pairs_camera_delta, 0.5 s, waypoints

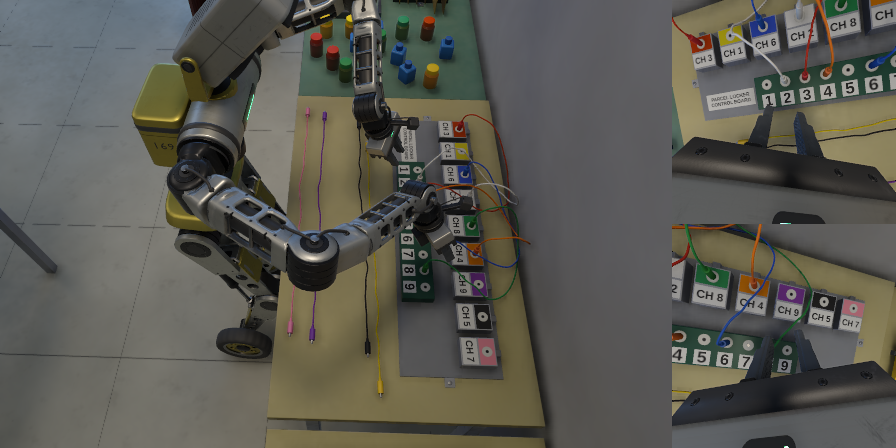R 253 62 1197, 42 56 71, 33 64 -70, 30. L 159 -179 1345, 41 41 81, -37 89 -26, 30. Base. Camera 1205, 0 -53 -85

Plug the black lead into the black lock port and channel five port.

R: position x=-103 y=+79 z=-42 rotation rx=-19.9 ry=-27.7 rz=-6.8 | L: position x=-51 y=-105 z=+73 rotation rx=+19.7 ry=-6.7 rz=+26.5 | base forward=+0 left=+0 turn_left=+0.0
